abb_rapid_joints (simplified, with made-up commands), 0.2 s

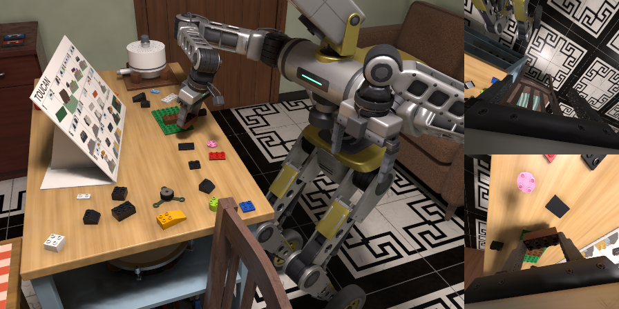R joints 100 56 -93 130 -95 105 138, 357 -251 894, 14 -31 -94, 91 41 0, 63. L joints 153 76 -116 127 -56 109 -126, 270 300 1026, 0 0 -100, 0 100 0, 110. Torso joints 301. Base. Camera 877 692 1509, -48 -66 -57, -82 58 2
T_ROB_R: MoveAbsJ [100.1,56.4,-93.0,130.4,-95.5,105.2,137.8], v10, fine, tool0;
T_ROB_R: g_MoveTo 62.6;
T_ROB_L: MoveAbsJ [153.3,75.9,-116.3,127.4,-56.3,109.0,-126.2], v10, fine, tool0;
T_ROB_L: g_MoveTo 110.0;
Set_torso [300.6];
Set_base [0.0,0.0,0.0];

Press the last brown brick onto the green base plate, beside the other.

T_ROB_R: MoveAbsJ [100.0,65.6,-92.9,126.8,-95.2,108.7,142.9], v400, fine, tool0;
T_ROB_R: g_MoveTo 51.0;
T_ROB_L: MoveAbsJ [153.3,75.9,-116.3,127.4,-56.3,109.0,-126.1], v10, fine, tool0;
